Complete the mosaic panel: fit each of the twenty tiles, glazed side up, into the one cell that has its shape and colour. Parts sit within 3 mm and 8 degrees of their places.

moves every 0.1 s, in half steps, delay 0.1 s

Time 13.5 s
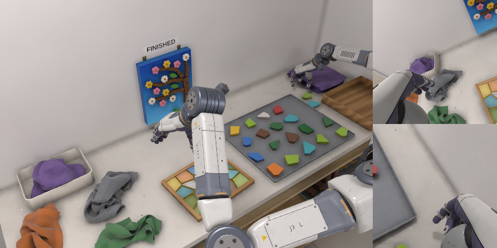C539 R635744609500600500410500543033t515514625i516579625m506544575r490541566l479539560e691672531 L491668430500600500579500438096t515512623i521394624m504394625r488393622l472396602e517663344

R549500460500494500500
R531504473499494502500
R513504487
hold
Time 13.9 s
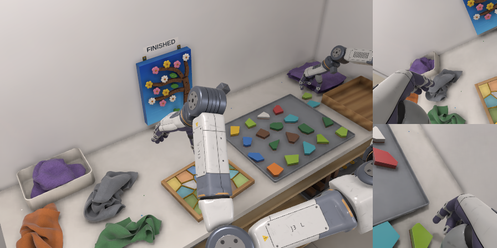C539 R642745603500600500408500539033t515514625i516579625m506544575r490541566l479539560e700669528 L491667430500600500579500438096t515512623i521394624m504394625r488393622l472396602e517663344

hold
hold
hold
R500502500
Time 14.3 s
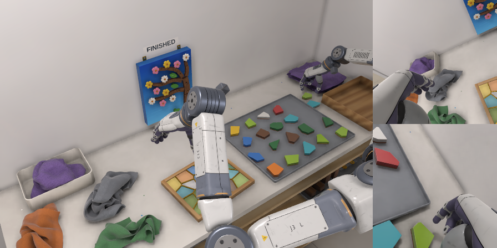C539 R642745603500600500408500539033t515514625i516579625m506544575r490541566l479539560e700669528 L491667430500600500579500438096t515512623i521394624m504394625r488393622l472396602e517663344

R499508502
R499512502
R500512500
R500512500
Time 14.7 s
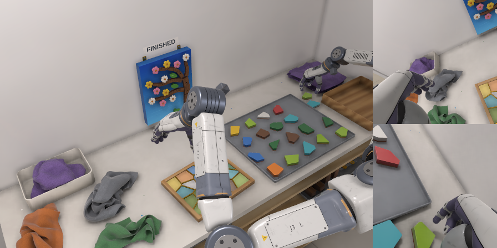C539 R642747603500600500408500539033t515514625i516579625m506544575r490541566l479539560e699670528 L491668430500600500579500438096t515512623i521394624m504394625r488393622l472396602e517663344

R500512500
R500512500
R500512500
R500512500
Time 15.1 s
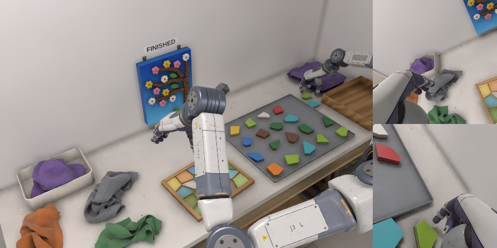C539 R642749603500600500408500539033t515514625i516579625m506544575r490541566l479539560e698672528 L491668430500600500579500438096t515512623i521394624m504394625r488393622l472396602e517663344

R500512500
R500512500
R500512500
R500512500
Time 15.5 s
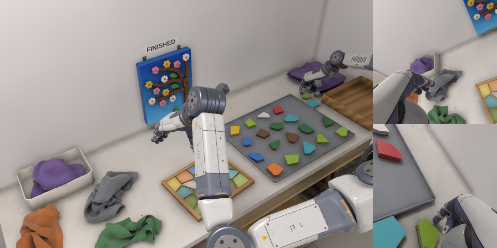C539 R642752603500600500408500539033t515514625i516579625m506544575r490541566l479539560e697674528 L491668430500600500579500438096t515512623i521394624m504394625r488393622l472396602e517663344

R500508500
R500506500
R500504500
R500506500
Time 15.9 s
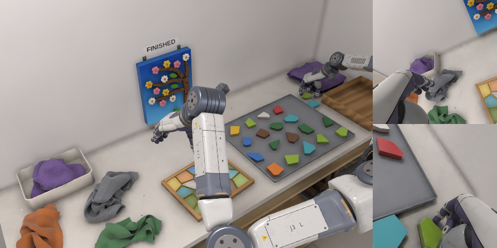C539 R642753603500600500408500539033t515514625i516579625m506544575r490541566l479539560e697674528 L491668430500600500579500438096t515512623i521394624m504394625r488393622l472396602e517663344

R500506500
R500506500
R500500500
Ri499501500
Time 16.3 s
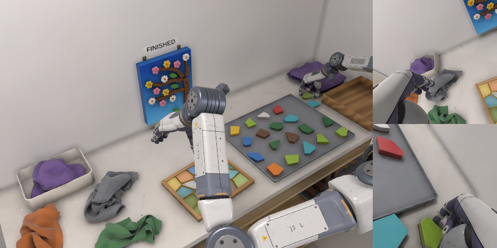C539 R642753603500600500408500539033t515514625i516579625m506544575r490541566l479539560e696675528 L491667430500600500579500438096t515512623i521394624m504394625r488393622l472396602e517663344

hold
hold
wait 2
R500498500500502500500
R500494500t500505500i501495500
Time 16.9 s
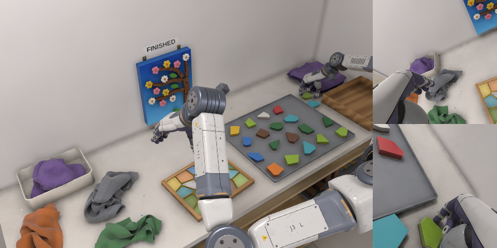C539 R642753603500600500408500539033t515514625i515580625m506544575r490541566l479539560e697675528 L491668430500600500579500438096t515512623i521394624m504394625r488393622l472396602e517663344

hold
Rt500505500i500495500
Rt500505500i500495500
R502500501t500505500i500495500
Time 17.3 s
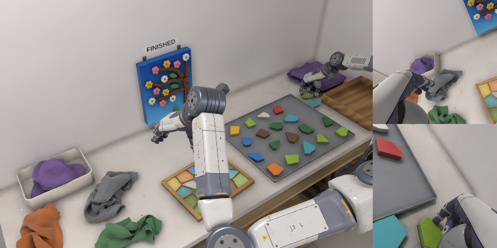C539 R642752603500600500408500540025t515519625i515574625m506544575r490541566l479539560e697674528 L491668430500600500579500438096t515512623i521394624m504394625r488393622l472396602e517663344

Ri500495500
Rt500503499i500496499m500500499
Rt500507498i501492498m500500497r500500498l500500498
R500498500t500512497i501489497r500500497
R500488500i501490498m500500497l501500497
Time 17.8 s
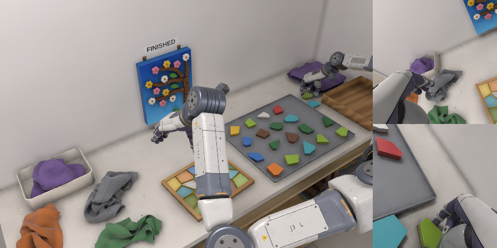C539 R642752603500600500408500540023t515520624i515572625m506544573r490541565l479539559e697674528 L491668430500600500579500438096t515512623i521394624m504394625r488393622l472396602e517663344

R498474499501502498500t501512498i501489498m500500497r500500497
R491452488501508498500m500500497r500500497l501501497
R477440472500516500500m500500497
R459446445500522500500m500500497r500500497l500500498
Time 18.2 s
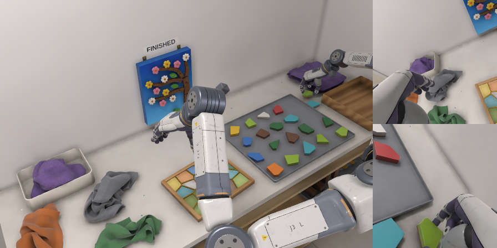C539 R641746602501600501410500543022t515521624i515572625m506544569r490540561l479539555e703667528 L491668430500600500579500438096t515512623i521394624m504394625r488393622l472396602e517663344

R442466422500526500500m500500497l500500498
R430486410499526502500
R428494411499526502500m500500497r500501498l500501498
R429500409499526502500
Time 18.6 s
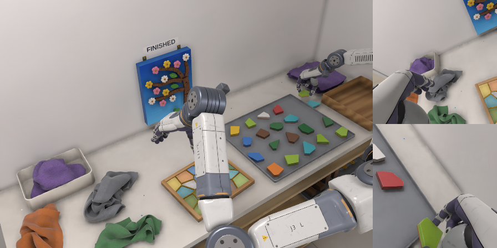C539 R629740586501600501419500558022t515521624i515572625m506544566r490540559l479540553e708659527 L491668430500600500579500438096t515512623i521394624m504394625r488393622l472396602e517663344

R429500409499526502500
R426500407499526502500m500501498r499501499l500501499
R428498411500526500500
R428500411500528500500
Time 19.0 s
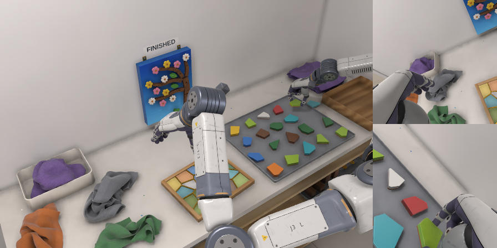C539 R615740568500600500430500571022t515521624i515572625m506545563r490542557l478541552e706664527 L491667430500600500579500438096t515512623i521394624m504394625r488393622l472396602e517663344

R426500409500528500500r500501499l500501499
R427500408500528500500e441566504
R429500409500526500500
R429500409500526500500
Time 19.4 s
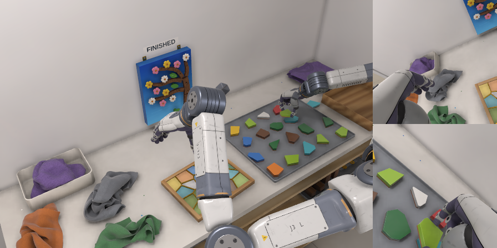C539 R600740549500600500445500584022t515521624i515572625m506545562r490542556l478542551e694677528 L491668430500600500579500438096t515512623i521394624m504394625r488393622l472396602e517663344

R429500409500526500500
R427500408500526500500
R429500409498526499500e392568476
R429500406500526497500e385562469
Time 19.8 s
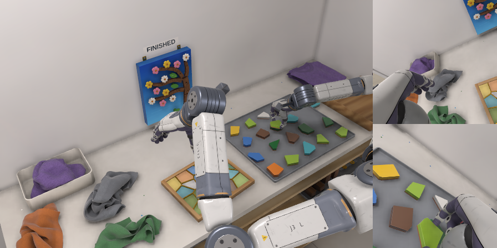C539 R586740531499600500461500592022t515521624i515572625m506545562r490543556l478542551e675692524 L491667430500600500579500438096t515512623i521394624m504394625r488393622l472396602e517663344

R429502406501526498500e381556461
R429502406500524500500e381550451
R429500409500526500500e385542443
R429500409500526500500e385534436
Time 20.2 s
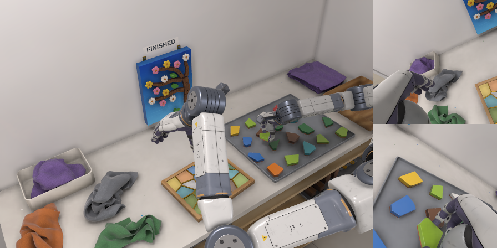C539 R571740512500600500478500598022t515521624i515572625m506545562r490543556l478542551e652703515 L491668430500600500579500438096t515512623i521394624m504394625r488393622l472396602e517663344

R429500409500524500500e385520436
R434500416498522499500e385466479
R443498427498520499500e385424507
R450498438501520498500e391412506
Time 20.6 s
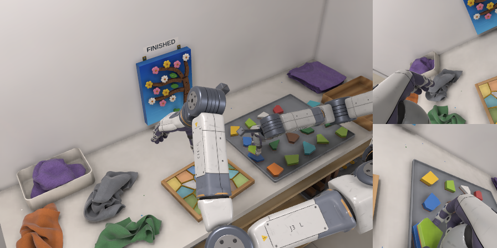C539 R557740494500600500495500600022t515521624i515572625m506545562r490543556l478542551e628698509 L491667430500600500579500438096t515512623i521394624m504394625r488393622l472396602e517663344

R451498436500522500500e397424483
R452492437500524500500e406434467
R463488453500524500500e426446468
R477488472498520499500e452458477
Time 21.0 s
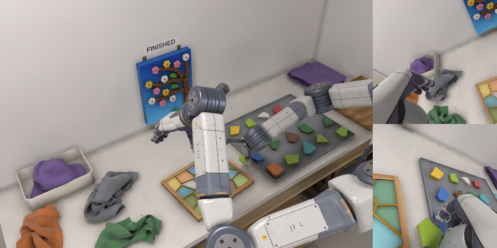C539 R548739482500600501511499599022t515521624i515572625m506545562r490543556l478542551e610685504 L491667430500600500579500438096t515512623i521394624m504394625r488393622l472396602e517663344

R491492488498512499500e475476490
hold
R502500501
R500500500499500502500
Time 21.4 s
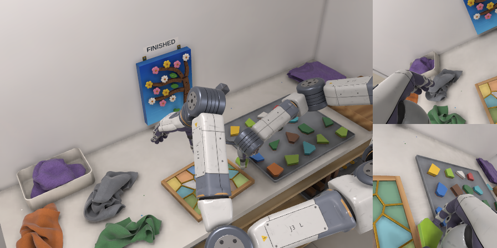C539 R546738479501600500518499598022t515521624i515572625m506545562r490543556l478542551e607681502 L491668430500600500579500438096t515512623i521394624m504394625r488393622l472396602e517663344

hold
hold
B501504500
R500500500 B505514500
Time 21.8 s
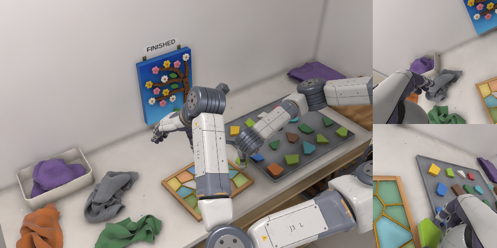C539 R546738479500600500518500598022t515521624i515572625m506545562r490543556l478542551e606682502 L491667430500600500579500438096t515512623i521394624m504394625r488393622l472396602e516663344

B510528500
B515540500
B518549501
B520556501
